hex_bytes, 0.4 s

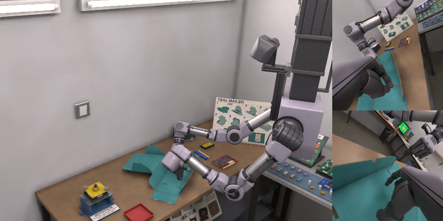R 88 1075 1616, -14 99 -2, 0 -2 -100, 41, tips 15 8 124, 24 85 126, 5 43 74, -11 40 66, -27 38 59. L 94 1010 1415, 10 99 11, -21 13 -97, 0, tips 8 -44 123, 20 -45 123, 5 -44 68, -12 -41 60, -27 -39 54. Base. Camera 1119, 1 40 92, 100 -2 0

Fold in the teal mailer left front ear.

800800800800800800924800800800800800800800800800800800800800800800800800800800800800FE98008008008008008008008008008008008008008008008017DB80C
